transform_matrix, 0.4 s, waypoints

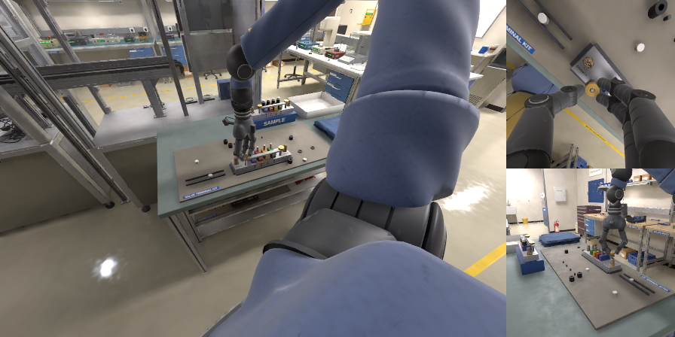R 526 -477 105, 0 0 -100, 30 -95 0, 19, tips 0 -21 176, 15 20 178, -15 21 178. Base. Head -48 44. Camera 109 -68 585, 48 -53 -70, -74 -67 0
matrix: 0.953 0.302 -0.003 0.526 0.302 -0.953 0.000 -0.477 -0.003 -0.001 -1.000 0.105; gripper: 0.019; thumb: 0.000 -0.021 0.176; index: 0.015 0.020 0.178; middle: -0.015 0.021 0.178
base: 0.000 0.000 0.000
head: -0.839 0.766

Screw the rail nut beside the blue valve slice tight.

gripper: 0.006; thumb: 0.000 -0.013 0.173; index: 0.015 0.014 0.176; middle: -0.015 0.015 0.176
head: -0.838 0.766
